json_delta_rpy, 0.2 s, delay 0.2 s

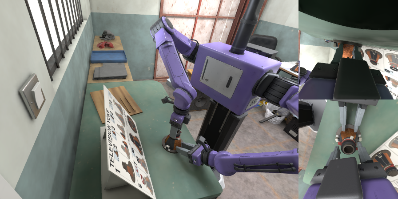R 393 39 96, -1 0 -100, 91 42 -1, 56. L 386 90 26, 14 -88 -46, 99 16 0, 32. Base. Camera 813 385 638, -48 -66 -58, -84 54 7

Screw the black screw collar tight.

{"right": {"position": {"x": 0.3, "y": 0.6, "z": 0.3}, "rotation": {"roll": -0.2, "pitch": 0.2, "yaw": 22.9}}}
